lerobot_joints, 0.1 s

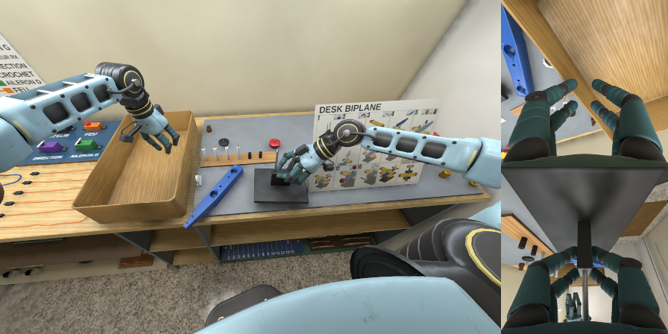R joints 85 92 -100 122 -67 48 38, 414 -254 115, 23 60 -77, -93 37 1, 11, tips 19 -13 129, 19 14 130, -19 14 130, -19 -13 130. L joints 103 12 -110 54 -68 76 83, 618 77 174, 8 -9 -99, 71 70 0, 19, tips 19 18 131, 19 -18 131, -19 -18 131, -19 18 131. Torso joints 728. Base. Head -21 50. Camera 130 -31 573, 59 -22 -77, -35 -94 0
{"right_j1.pos": 84.8, "right_j2.pos": 91.5, "right_j3.pos": -100.1, "right_j4.pos": 121.8, "right_j5.pos": -66.7, "right_j6.pos": 48.1, "right_j7.pos": 37.7, "right_grip.pos": 10, "right_thumb_x.pos": 18.9, "right_thumb_y.pos": -13.4, "right_thumb_z.pos": 129.3, "right_index_x.pos": 18.6, "right_index_y.pos": 13.6, "right_index_z.pos": 130.2, "right_middle_x.pos": -18.6, "right_middle_y.pos": 13.5, "right_middle_z.pos": 130.2, "right_ring_x.pos": -18.6, "right_ring_y.pos": -13.5, "right_ring_z.pos": 130.2, "left_j1.pos": 103.0, "left_j2.pos": 12.1, "left_j3.pos": -110.3, "left_j4.pos": 53.7, "left_j5.pos": -68.2, "left_j6.pos": 76.5, "left_j7.pos": 82.7, "left_grip.pos": 17, "left_thumb_x.pos": 18.6, "left_thumb_y.pos": 17.7, "left_thumb_z.pos": 130.9, "left_index_x.pos": 18.6, "left_index_y.pos": -17.5, "left_index_z.pos": 131.2, "left_middle_x.pos": -18.6, "left_middle_y.pos": -18.1, "left_middle_z.pos": 131.2, "left_ring_x.pos": -18.6, "left_ring_y.pos": 17.7, "left_ring_z.pos": 131.2, "t1.pos": 728.4, "forward.pos": 0.0, "left.pos": 0.0, "turn_left.pos": 0.0, "pan.pos": -20.7, "tilt.pos": 50.4}

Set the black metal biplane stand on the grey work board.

{"right_j1.pos": 85.2, "right_j2.pos": 92.4, "right_j3.pos": -99.5, "right_j4.pos": 122.5, "right_j5.pos": -66.4, "right_j6.pos": 48.8, "right_j7.pos": 37.8, "right_grip.pos": 0, "right_thumb_x.pos": 18.6, "right_thumb_y.pos": 17.1, "right_thumb_z.pos": 110.1, "right_index_x.pos": 18.6, "right_index_y.pos": -30.1, "right_index_z.pos": 94.4, "right_middle_x.pos": -18.6, "right_middle_y.pos": -30.1, "right_middle_z.pos": 94.4, "right_ring_x.pos": -18.6, "right_ring_y.pos": 30.3, "right_ring_z.pos": 94.3, "left_j1.pos": 103.2, "left_j2.pos": 12.8, "left_j3.pos": -110.4, "left_j4.pos": 54.9, "left_j5.pos": -68.4, "left_j6.pos": 76.1, "left_j7.pos": 83.2, "left_grip.pos": 17, "left_thumb_x.pos": 18.6, "left_thumb_y.pos": 17.6, "left_thumb_z.pos": 131.4, "left_index_x.pos": 18.6, "left_index_y.pos": -17.9, "left_index_z.pos": 131.3, "left_middle_x.pos": -18.6, "left_middle_y.pos": -17.7, "left_middle_z.pos": 131.7, "left_ring_x.pos": -18.6, "left_ring_y.pos": 17.8, "left_ring_z.pos": 131.6, "t1.pos": 729.3, "forward.pos": -0.1, "left.pos": 0.0, "turn_left.pos": 0.0, "pan.pos": -20.7, "tilt.pos": 50.4}
